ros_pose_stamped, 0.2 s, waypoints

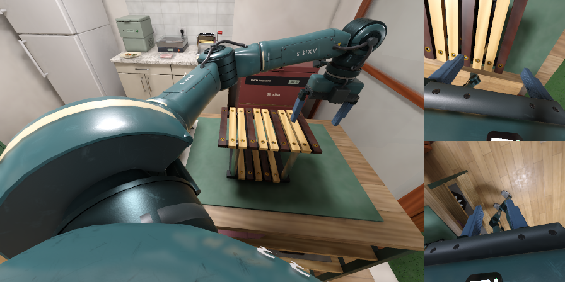R 388 -391 321, 0 1 -100, -73 -68 0, 46. L 546 245 280, -3 2 -100, 79 -61 -3, 110. Base. Head 57 43. Camera 74 70 567, 40 62 -68, 84 -54 0
right_pose: {position: {x: 0.3878, y: -0.3912, z: 0.3213}, orientation: {x: -0.918, y: 0.397, z: 0.004, w: 0.003}}
right_gripper: {position: 0.0455}
left_pose: {position: {x: 0.5461, y: 0.2454, z: 0.2796}, orientation: {x: -0.898, y: -0.439, z: 0.007, w: 0.015}}
left_gripper: {position: 0.1100}
base: {forward: 0.0000, left: 0.0000, turn_left: 0.000}
head: {pan: 0.999, tilt: 0.749}

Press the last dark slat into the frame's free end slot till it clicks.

right_pose: {position: {x: 0.3877, y: -0.3912, z: 0.3221}, orientation: {x: -0.919, y: 0.395, z: 0.004, w: 0.003}}
left_pose: {position: {x: 0.5450, y: 0.1571, z: 0.3235}, orientation: {x: -0.898, y: -0.439, z: 0.012, w: 0.022}}
base: {forward: -0.0001, left: 0.0001, turn_left: 0.000}
head: {pan: 0.997, tilt: 0.749}
